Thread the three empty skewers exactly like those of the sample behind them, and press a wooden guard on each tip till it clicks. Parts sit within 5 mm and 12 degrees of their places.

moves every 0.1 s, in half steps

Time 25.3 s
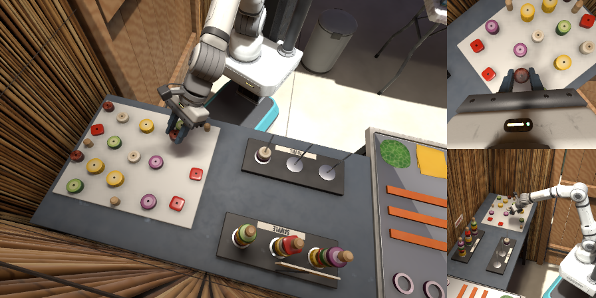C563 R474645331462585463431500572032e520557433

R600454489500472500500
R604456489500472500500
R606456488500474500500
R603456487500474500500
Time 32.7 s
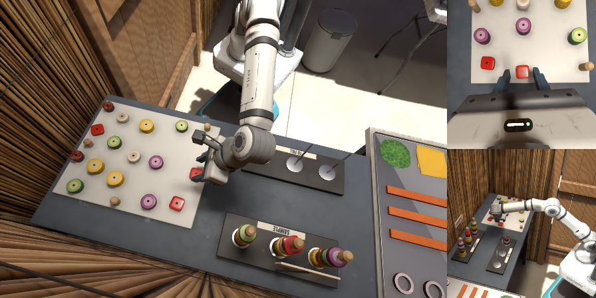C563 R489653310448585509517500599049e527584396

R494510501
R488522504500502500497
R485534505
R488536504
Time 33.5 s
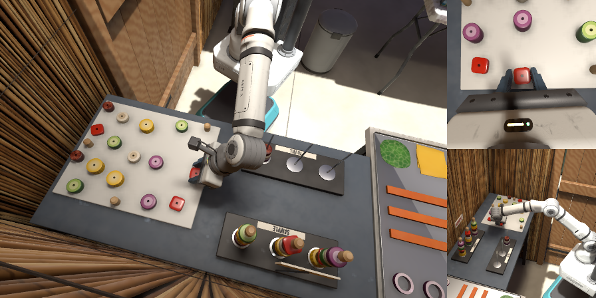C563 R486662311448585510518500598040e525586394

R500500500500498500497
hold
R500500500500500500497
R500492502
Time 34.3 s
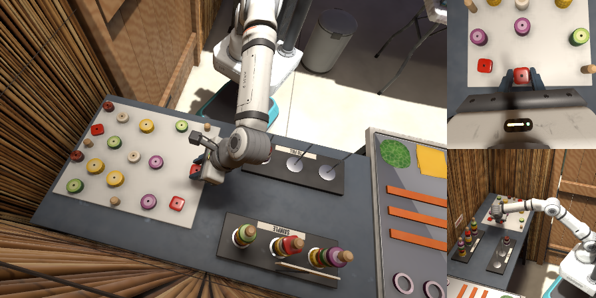C563 R487654311448585509517500598036e526584396

R521448507500478500500
R525470506500468500500
R532474507500462502500
R538472508500462500500
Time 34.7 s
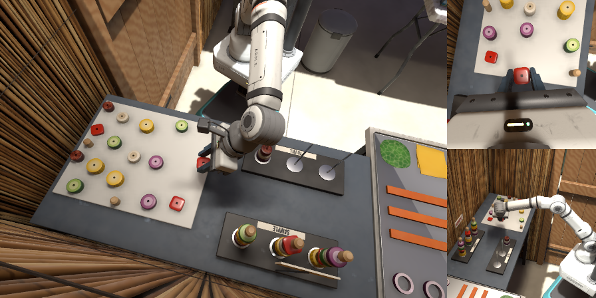C563 R492646312447585501502500600035e529576404

R540470509500462500500
R542470509500462500500
R546470510500460500500
R544470511500462500500
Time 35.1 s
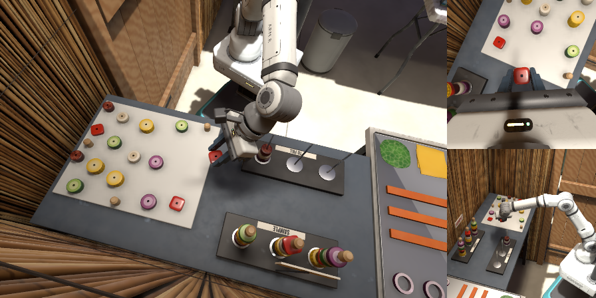C563 R500640314448585487475500597035e532567414

R544470511500462500500
R544468511500462500500
R544468511500462498500
R546468510500462498500
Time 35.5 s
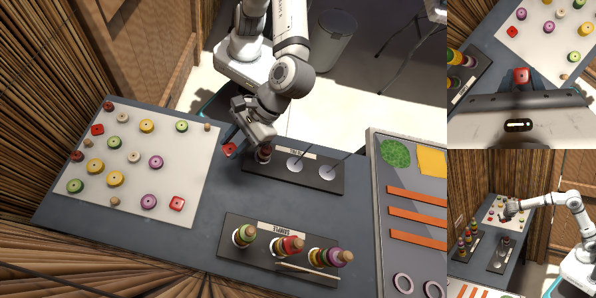C563 R509634316454585473449500586035e534561424

R546470510500462500500
R547470512502462500500
R547470512500460500500
R544472511500460500500
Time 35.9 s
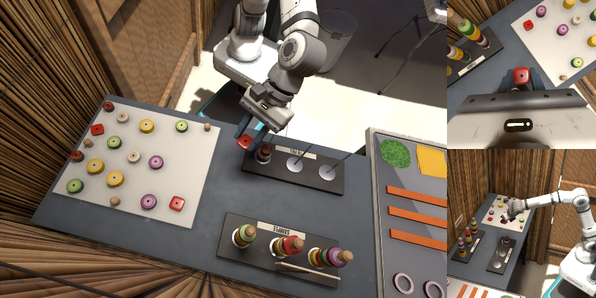C563 R520627319465585461426500567035e535557433

R540476509500462500500
R538480508502462500500
R540486509500462500500
R547490514500464500500
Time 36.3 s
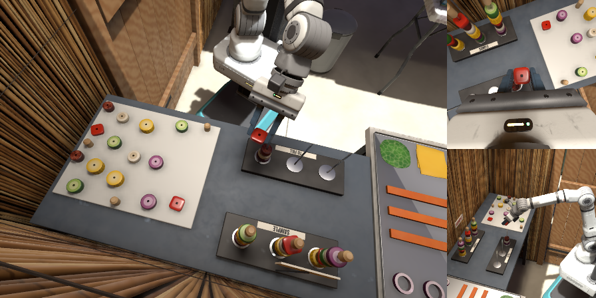C563 R528623321476585452410500544035e535554440

R552498518500466498500
R547504514500472498500
R534506508500480500500
R519504505500488500500
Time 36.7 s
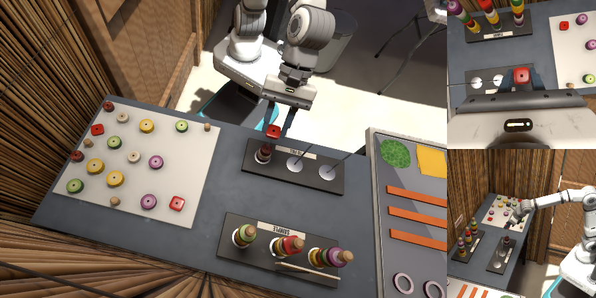C563 R536623323486585449404500527035e536553444

hold
hold
hold
hold
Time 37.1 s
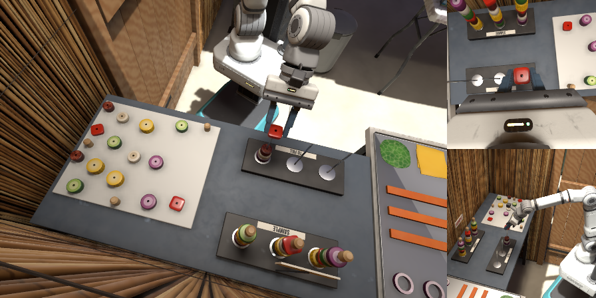C563 R538623324488585448403500524035e536553445

R500506500
R500512500
R500520500
R500526500
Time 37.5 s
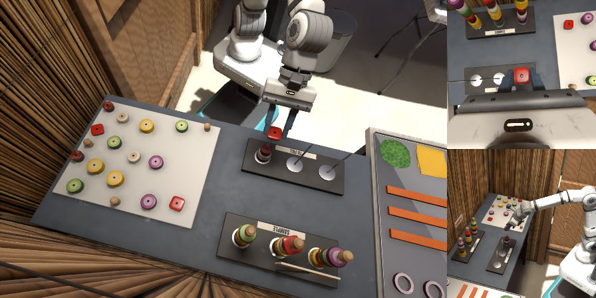C563 R538626324488585448403500524035e536553444

R500546500
R500564500
R502576500
R502574500
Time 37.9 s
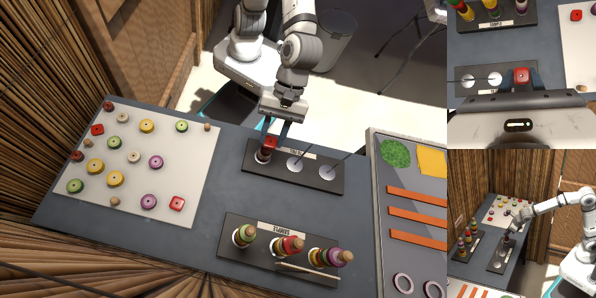C563 R538639324487585448403500524035e536554441

R500558500
R500536500502498500512
R500514500
R500504500500500500500
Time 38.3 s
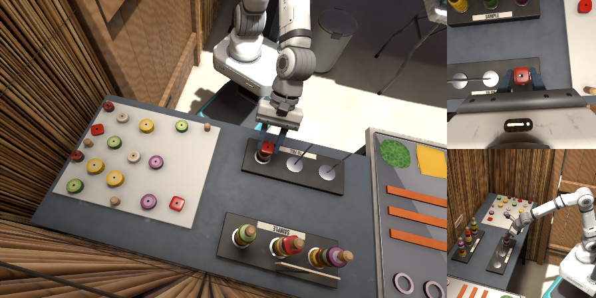C563 R538645324488585449403500523041e536555437

hold
R500500502
hold
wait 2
R501484508
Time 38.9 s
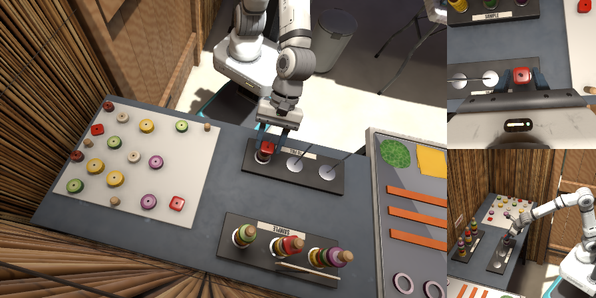C563 R538646324488585448403500523047e536555437

R503468518
R501454530
R494452536500502500509
R473468531500508500500
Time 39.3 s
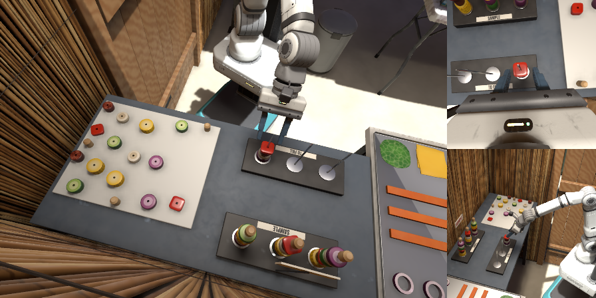C563 R538638329487585448403500524050e536552445

R447490525500516500500
R418510520502522500500
R396518522500526500500
R384522524500530500500
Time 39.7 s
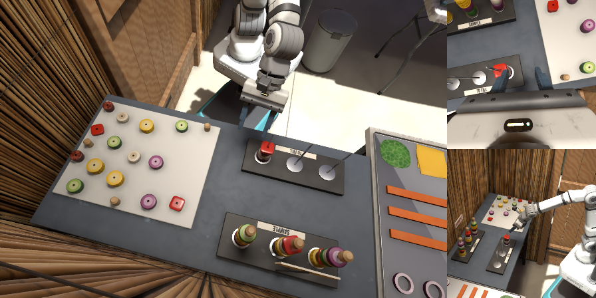C563 R526638333482585450406500535056e533552448

R385524526500530500500
R385522526500530502500
R385522526500530502500
R384522524500530502500
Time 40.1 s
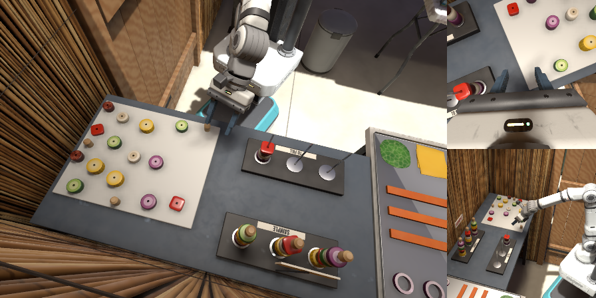C563 R502642338472585455415500553056e529552447

R384524524500530500500
R385524526500530500500
R385522526500530502500
R387522525500528502500
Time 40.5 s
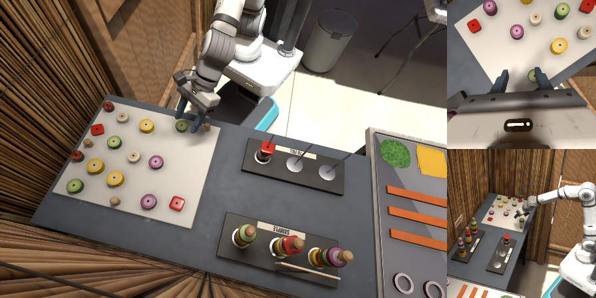C563 R476648343462585463430501572056e523553443

R387522525500528500500
R393520524500528500500
R402518523500526502500
R428514516500520502500
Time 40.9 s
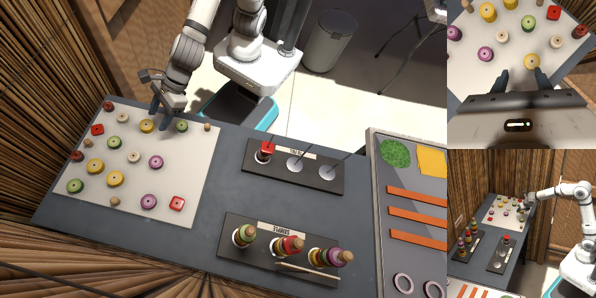C563 R454652348456585471445501583056e516556438

R451510512500512502500
R477504506500506500500
hold
hold
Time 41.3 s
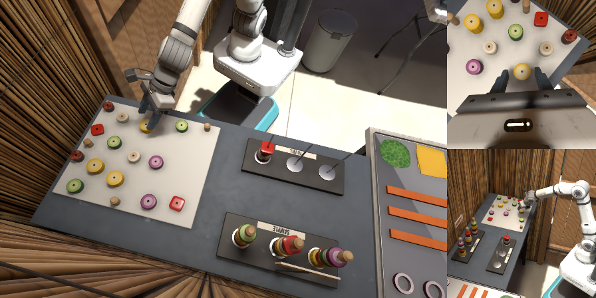C563 R448653350455585473450500587056e513557436

hold
hold
R493510497
R489520494500500500497
R487532492
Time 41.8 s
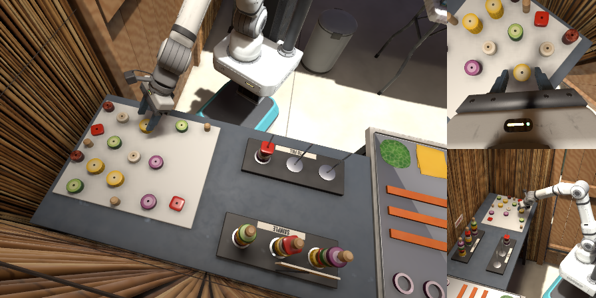C563 R447655349455585473450500587056e512558435

R489536494
R493532497
R498524498500500500497
R502510500
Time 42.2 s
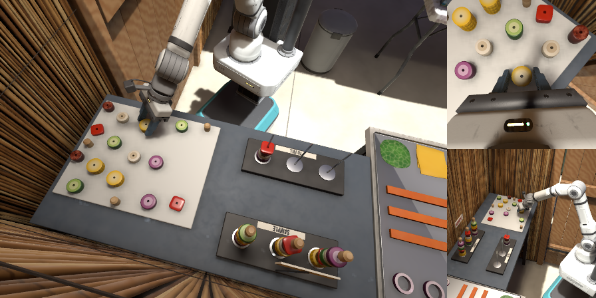C563 R445662348455585473450500587050e510560432

R502504500500500500497
hold
R500498500500500500497
hold
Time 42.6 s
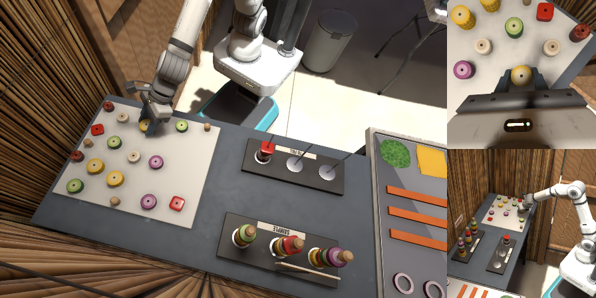C563 R445662348455585473450500587044e510560431

R500500500500500500497
R500500500
R500500500500500500497
R500490500
R500474502
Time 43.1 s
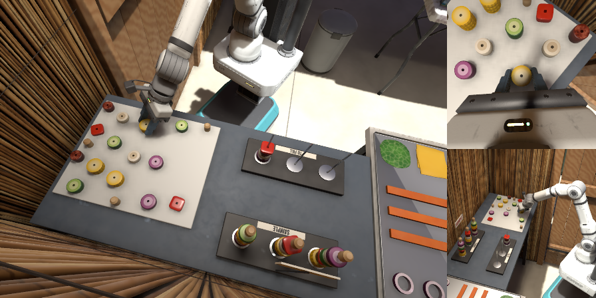C563 R445661348455585473450500587042e510560432

R508450499
R520430497
R543428489500494502497
R568442480500482502500
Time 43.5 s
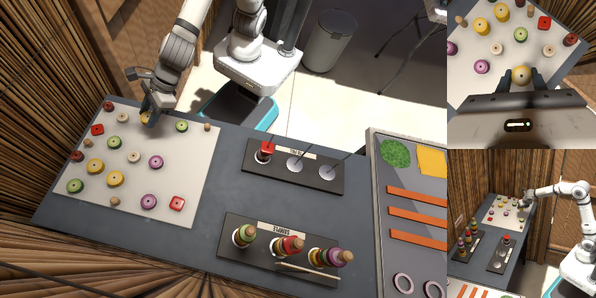C563 R451648347455585472448500585041e514557437

R589458475500472500500
R603462471500470498500
R608460470500472500500
R610462469500472500500
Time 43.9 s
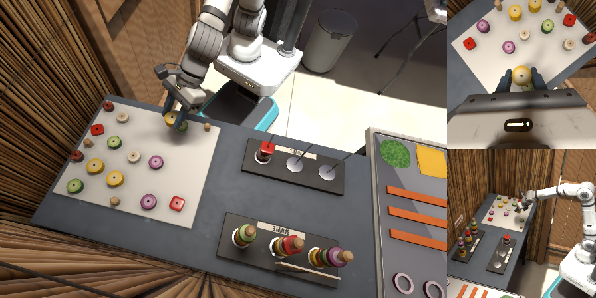C563 R472640341461585464431500573041e522554442

R611462471500472500500
R610462469500472498500
R612462469500472498500
R610462469500472500500
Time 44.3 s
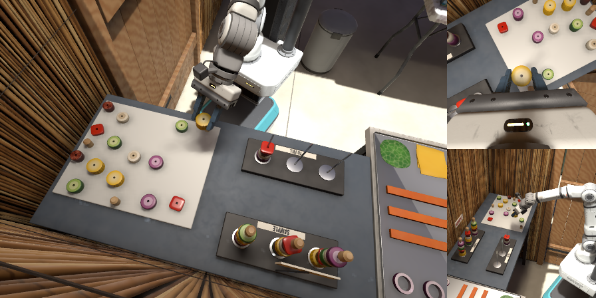C563 R494633335469585457419500558041e528552446

R611462471500472500500
R610462469500472500500
R610462469500470498500
R607462472500470498500
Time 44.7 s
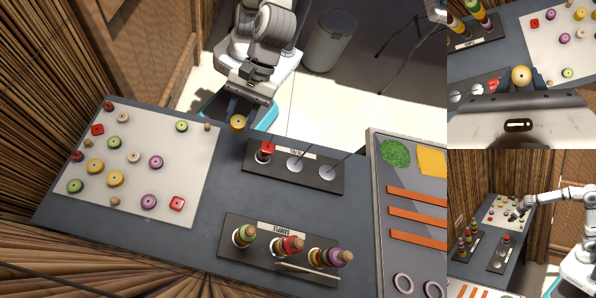C563 R517625329478585452409500540041e532552448

R603472474500472498500
R595486476500476500500
R580498478500482500500
R558506484500486500500
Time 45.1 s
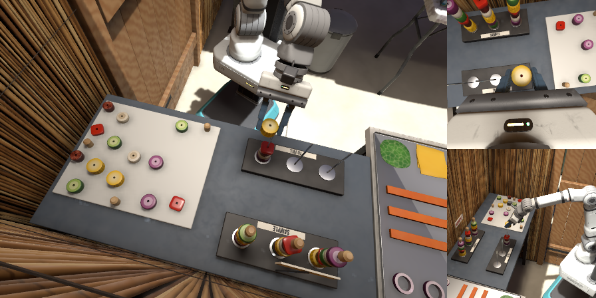C563 R533622325485585449404499527041e535552446

R533508490500492498500
R513506496
hold
hold
R500504500
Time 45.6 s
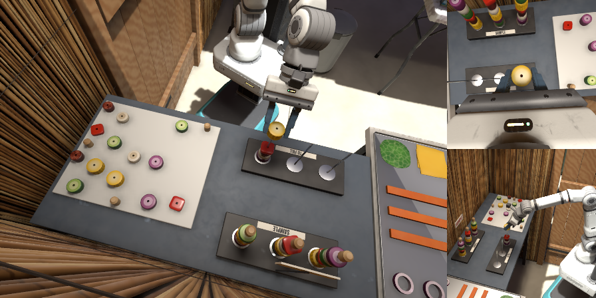C563 R538623324488585448403500524041e536553444

R500510500
R500518500
R500524502
R500540500
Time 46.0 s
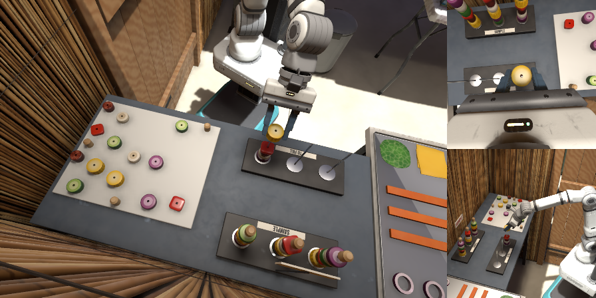C563 R538627324488585448403500524041e536553444

R500554500
R500566500
R500564502
R500548500
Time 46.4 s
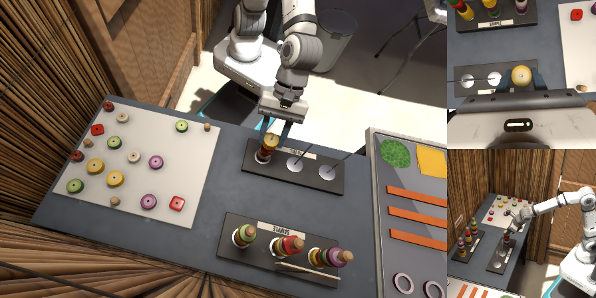C563 R538639324487585449403500524041e536554440

R500530500500498500513
R500514500
hold
hold
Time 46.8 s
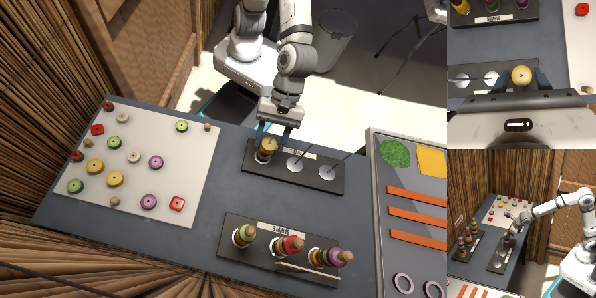C563 R538643324488585448403500523054e536555438

hold
hold
R502484510
R503470520
R501454532
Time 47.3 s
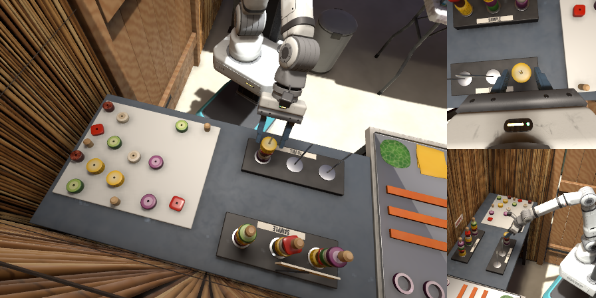C563 R538639326488585448403500523054e536554441

R496454535500502500497
R477470532500510500500
R456494528500518500500
R425518527500526500500
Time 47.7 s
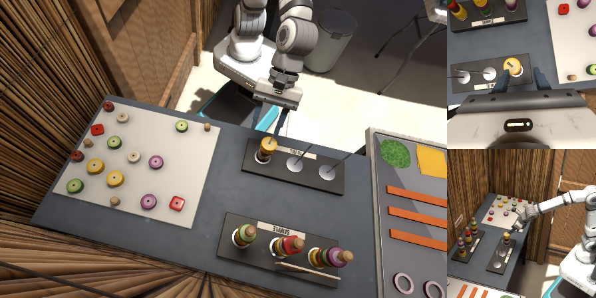C563 R532635332484585449405501531051e535551449

R404530532500532500500
R391534537500536500500
R390536535502538502500
R390536535500536502500
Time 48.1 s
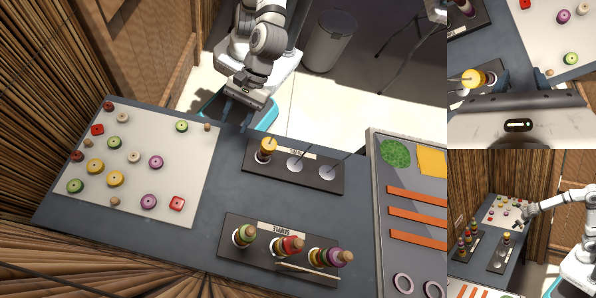C563 R510642339472585455416500554051e532551450

R390536535500536500500
R391536539500536500500
R393534536500536500500
R398534535500534502500
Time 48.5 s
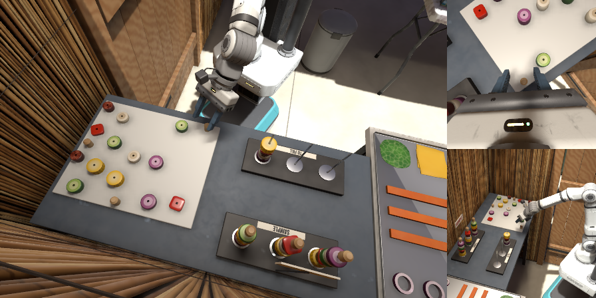C563 R491648346463585462429501571051e528552447

R406530532500532502500
R429522524500524502500
R454514514500516500500
R479506508500508500500
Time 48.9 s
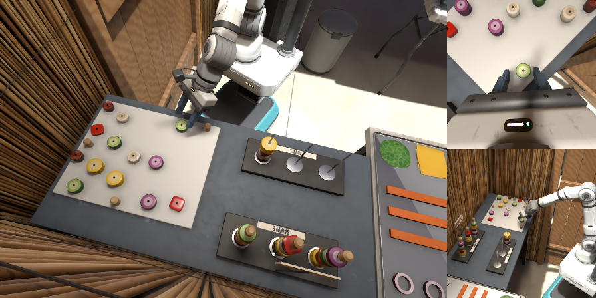C563 R475653351457585470443501582051e524553444

R492502503
hold
hold
R495510495
R488520492500500500497
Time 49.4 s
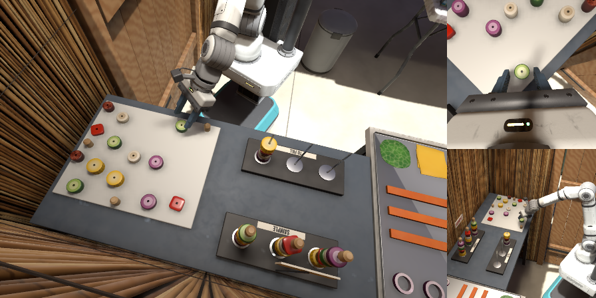C563 R475654351456585470444500583051e524553443

R486532490
R489536494500500500497
R495532497500500500497
R498524498500500500497
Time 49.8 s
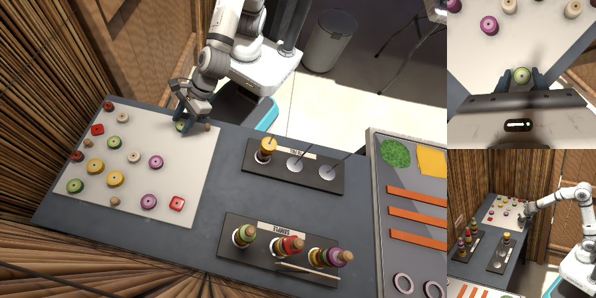C563 R473660349456585470444500583045e522555438

R500512500500500500497
R500504502500500500497
R500498502500500500497
R500498500500500500497
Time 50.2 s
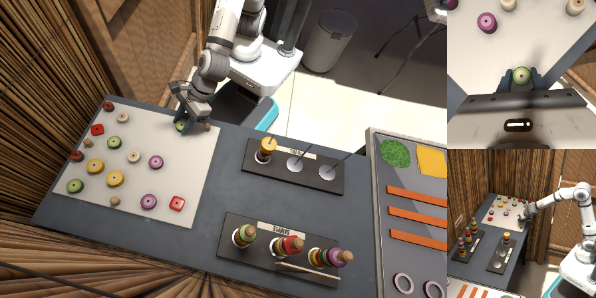C563 R473662350456585470444500583039e521556437

R500500500500500500497
R500490500
R500472500
R508448497500500500497
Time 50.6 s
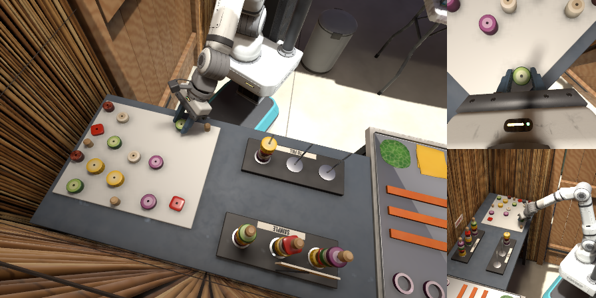C563 R472660349456585470444500583038e522555439

R521428492
R542424485500492500500
R563434475500478500500
R581446466500468500500
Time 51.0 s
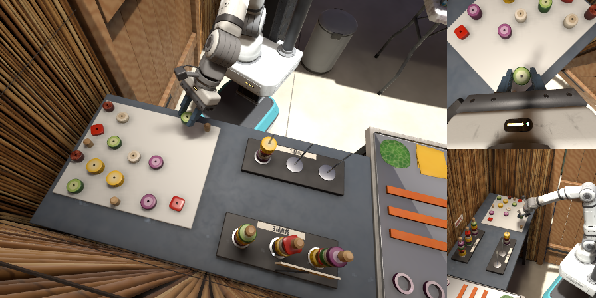C563 R480646347459585467438500579037e526553445

R595448460500464500500
R601448459500464500500
R603448458500466500500
R603448458500466500500
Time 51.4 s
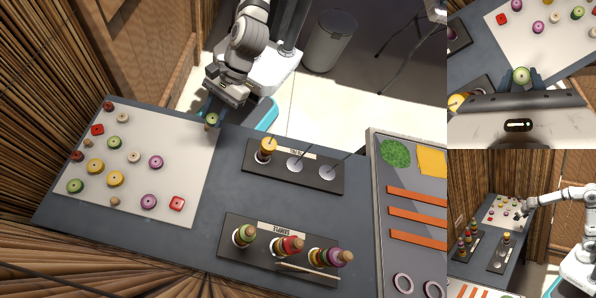C563 R500635338467585458421500561037e530551449

R603448458500466500500
R601450459500466500500
R599452461500466498500
R595462462500468498500
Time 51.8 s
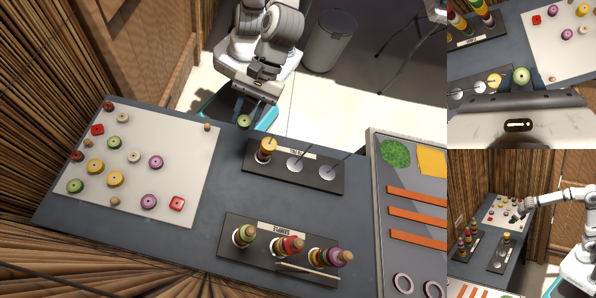C563 R521625330478585452409499541037e533551449

R587476465500472500500
R574492471500478500500
R555504479500484498500
R533506488500490498500
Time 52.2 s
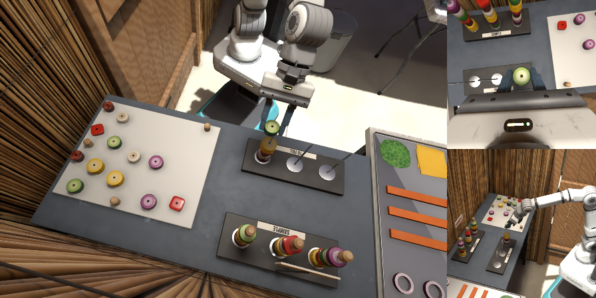C563 R536622324486585449403500526037e535552445

R513504494
R504500499
hold
hold
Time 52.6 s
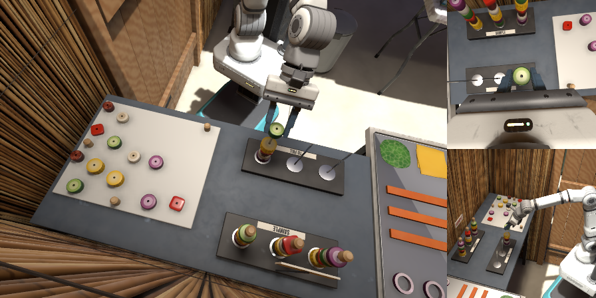C563 R538623324487585449403500524037e536553444

R498506500
R498512500
R500516500
R500520500
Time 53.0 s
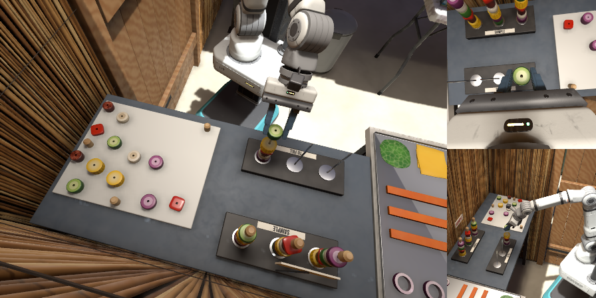C563 R538625324487585449403500524037e536553444

R500528500
R500538500
R500544500
R500542500
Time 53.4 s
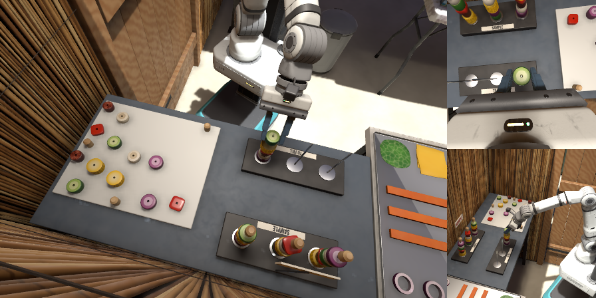C563 R538633324487585449403500524037e536553442

R500534500500498500500
R500520500500498500513
R500510502
hold
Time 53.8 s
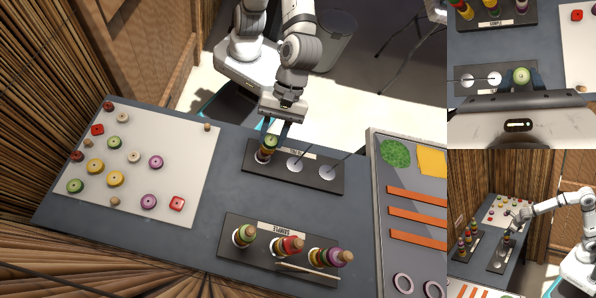C563 R538637324488585449403500523037e536554440

hold
hold
hold
hold
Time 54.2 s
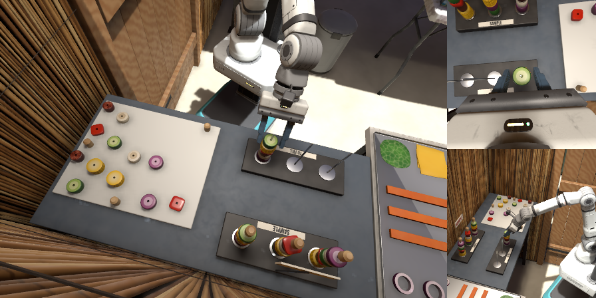C563 R538637324488585449403500523050e536554440

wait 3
R501486508
R503470518
R503452528
R499448533500502500500
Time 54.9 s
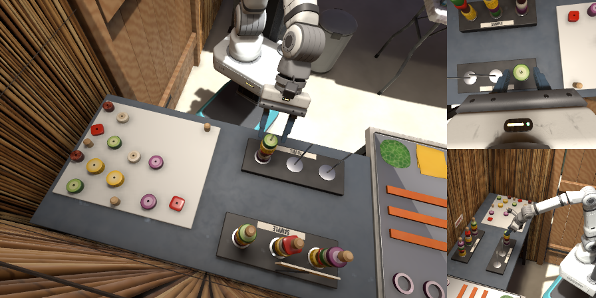C563 R538632327488585449403500523050e536552445

R486460525500504500500
R472478515500506500500
R458494505500508500500
R448500503500510500500
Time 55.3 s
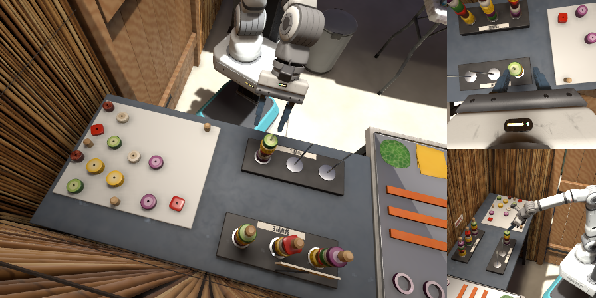C563 R533627330486585449404500527050e535551450

R425502502500512500500
R405506504500514500500
R391510504500514500500
R387514505500514502500
